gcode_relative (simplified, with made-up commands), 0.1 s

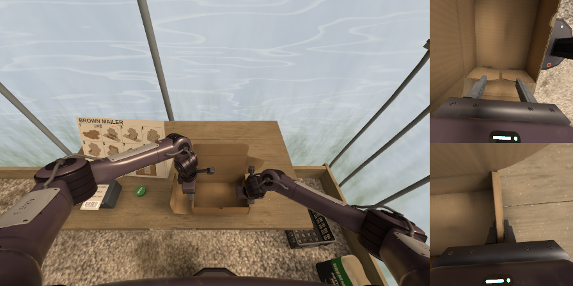R 473 -143 843, 26 0 -97, 1 -100 0, 11. L 476 100 905, -1 -1 -100, -100 0 1, 65. Base. Head 0 49. Camera 130 0 1624, 65 0 -76, 0 -100 0

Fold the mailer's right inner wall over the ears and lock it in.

T1 G91 G1 X0.0 Y0.2 Z-3.2 A0.3 B-0.1 C0.1 S8.0
T2 G91 G1 X0.0 Y0.0 Z0.0 A0.0 B0.0 C0.0 S66.1
